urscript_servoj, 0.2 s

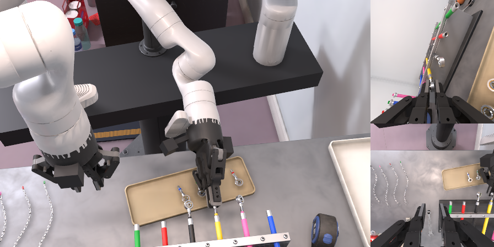R joints 17 23 2 83 -1 74 -22, 506 -200 1016, -1 0 -100, 12 99 0, 27. L joints 101 78 60 130 -36 -40 20, 528 19 897, 98 -11 -14, -17 -30 -94, 9. Camera 836 -104 1609, -56 13 -82, 23 97 -1
servoj([0.3029, 0.3992, 0.0365, 1.4550, -0.0203, 1.2926, -0.3874]) # right
rq_move(175) # right
servoj([1.7612, 1.3697, 1.0516, 2.2746, -0.6363, -0.6996, 0.3406]) # left
rq_move(229) # left

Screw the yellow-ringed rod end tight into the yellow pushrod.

servoj([1.7846, 1.4004, 1.0769, 2.2747, -0.6256, -0.6747, 0.5059]) # left
rq_move(181) # left
